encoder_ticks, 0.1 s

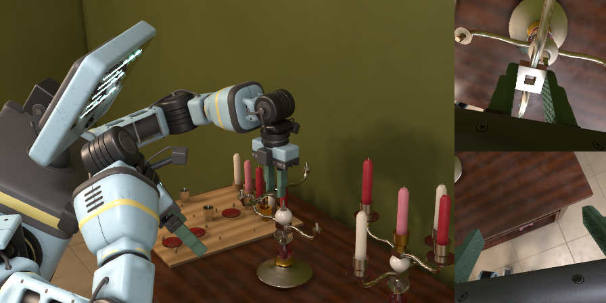R joints 123 46 -43 136 -87 110 -114, 401 -179 355, 54 20 -82, 34 -94 0, 110. L joints 131 39 -85 82 -83 102 86, 580 248 234, 0 0 -100, 65 -76 -1, 27. Torso joints 351. Base. Camera 493 -1256 928, -2 93 -37, 100 0 -4
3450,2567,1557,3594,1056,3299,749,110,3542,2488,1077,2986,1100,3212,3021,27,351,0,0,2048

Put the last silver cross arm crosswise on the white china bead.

3451,2567,1557,3594,1057,3299,750,110,3535,2458,1074,2938,1087,3204,3000,16,351,0,0,2048
